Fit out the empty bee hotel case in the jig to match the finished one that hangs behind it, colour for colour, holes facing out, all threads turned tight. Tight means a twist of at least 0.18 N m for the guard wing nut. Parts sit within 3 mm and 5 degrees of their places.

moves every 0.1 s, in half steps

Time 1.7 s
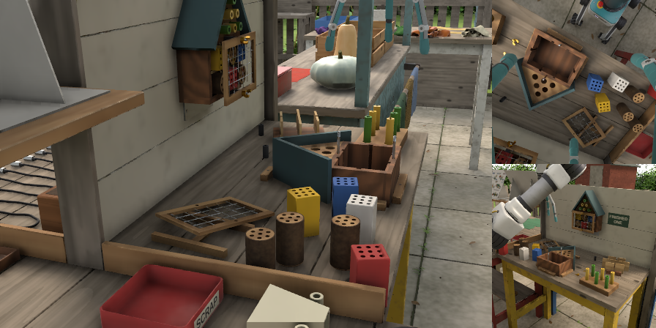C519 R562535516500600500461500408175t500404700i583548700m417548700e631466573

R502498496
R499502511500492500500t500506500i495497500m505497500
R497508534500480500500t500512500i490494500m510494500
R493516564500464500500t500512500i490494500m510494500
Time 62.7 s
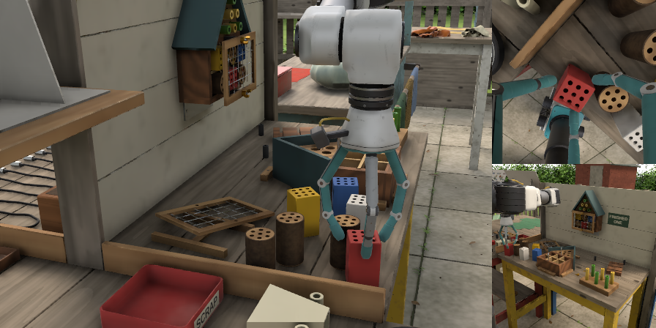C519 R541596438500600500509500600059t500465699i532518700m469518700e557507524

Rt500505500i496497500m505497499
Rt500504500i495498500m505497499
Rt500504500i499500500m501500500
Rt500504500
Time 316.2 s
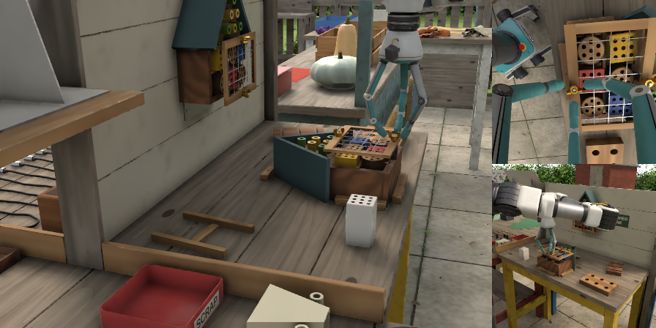C519 R575581528499600500447500585032t500477699i519511700m481511700e611517608

R501498498501334498500
R501498498501334498500
R502498496501334498500
R500500496500334500500
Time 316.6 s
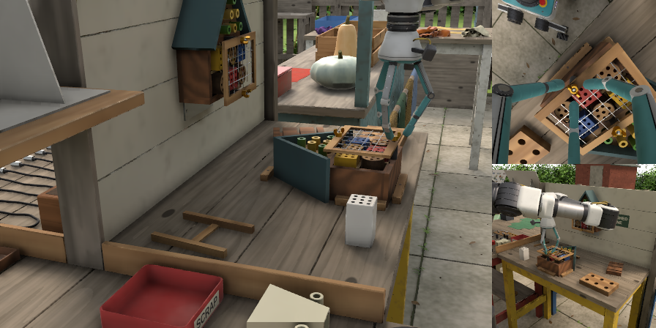C519 R575581528500600500400500500032t500477699i519511700m481511700e610516608

R495504493500336500500
R491506491500396500500
R488506492500492500500
R491502496500582500500e499498497
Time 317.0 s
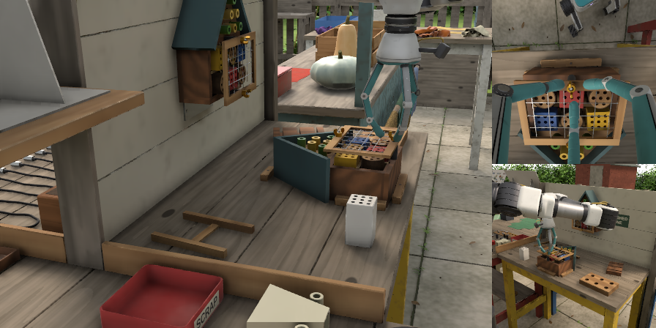C519 R574582527500600500419500441032t500477699i519511700m481511700e609516607

R493500501500636500500e507496504
R497498505500658500500
R498498508499664502500
R501498507499666502500t500501500
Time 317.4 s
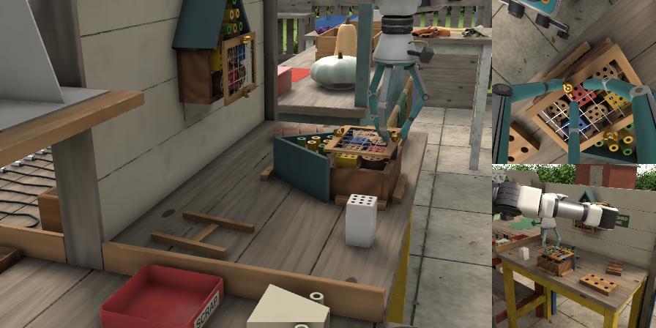C519 R573582528500600500400500502033t500477699i519511700m481511700e610516607

R503498508499666502500
R505498507500666500500
R507498508500666500500t500502500
R509498509500666500500
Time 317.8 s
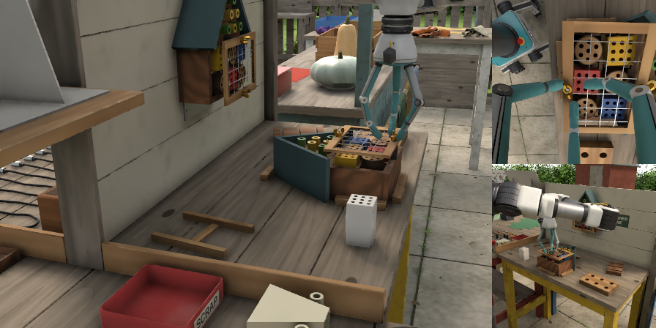C519 R573582529500600500439500579033t500477699i519511700m481511700e612517608

R510498507499666502500e524486514
R513498506499666502500
R515498505502666501500
R519498503500666500500
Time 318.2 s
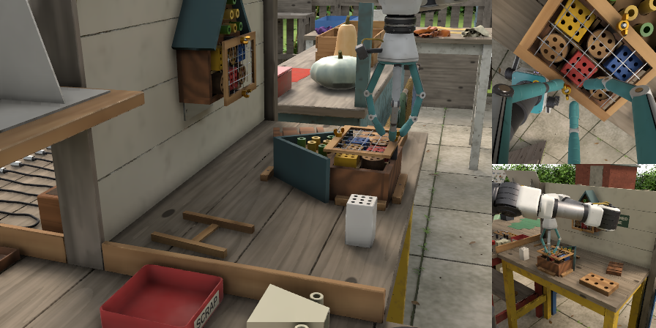C519 R575582530499600500534501594033t500477700i519511700m481511700e614516610

R520498501500666500500t500502500
R520498496500666500500
R520498492500668500500
R520500487500668500500
